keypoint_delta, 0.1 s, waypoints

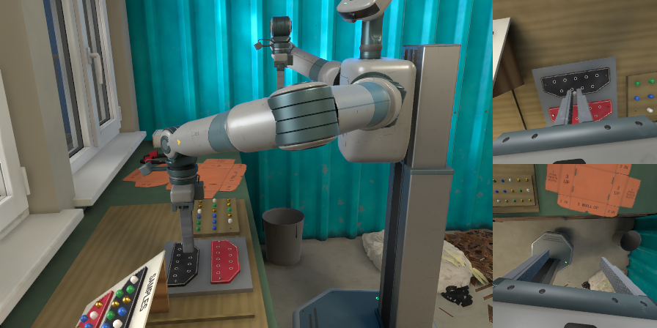R 127 201 1496, 0 100 0, 10 0 99, 128. L -152 460 841, 0 100 1, -7 -1 100, 11. Base. Camera 537, -1 29 96, 100 3 0

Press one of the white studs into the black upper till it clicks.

R500500501 L478506455500501486498500507 B500499500
